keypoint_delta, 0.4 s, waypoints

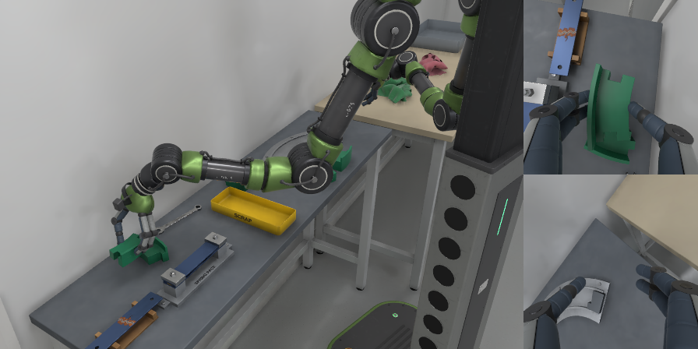R 346 756 1806, -48 80 36, 87 40 29, 70, tips 0 -44 146, 12 43 146, -12 43 146. L -347 780 967, -22 91 -35, -87 -2 50, 47, tips 0 32 145, 12 -32 147, -12 -32 147. Base. Camera 880, -1 52 86, 100 3 0

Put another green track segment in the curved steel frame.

R500500500496498499504502502t500500500i500500500m500500500 L612488616484493553428502534t500476492i500521495m500520495
